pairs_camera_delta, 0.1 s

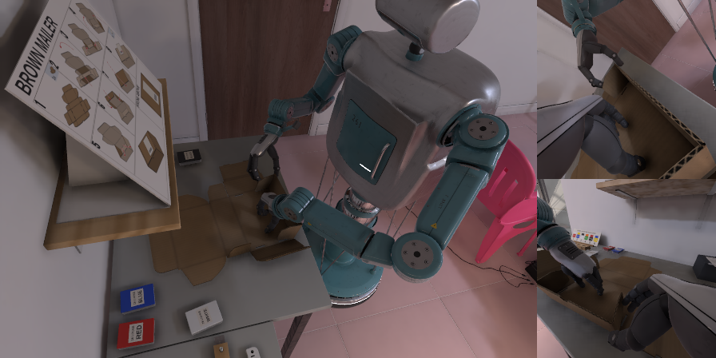R -4 -11 1052, 21 95 23, -89 28 -37, 47, tips 15 16 124, 21 79 126, 4 77 125. L -14 126 979, -33 70 63, 37 71 -60, 36, tips 13 -11 124, 15 -81 125, 6 -43 73. Base. Camera 822, 9 -67 -73

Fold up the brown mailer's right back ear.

R: position x=-15 y=-23 z=+8 rotation rx=+3.3 ry=-6.0 rz=-4.3 grip=-1 thumb thumb_x=+0 thumb_y=+0 thumb_z=+1 index index_x=+0 index_y=+0 index_z=+0 middle middle_x=+0 middle_y=+0 middle_z=+0 | L: position x=+1 y=+11 z=+8 rotation rx=+0.3 ry=+0.6 rz=-0.4 grip=+6 thumb thumb_x=+2 thumb_y=+3 thumb_z=+0 index index_x=+0 index_y=-5 index_z=+0 middle middle_x=+0 middle_y=+0 middle_z=-1 | base forward=+0 left=+0 turn_left=+0.0
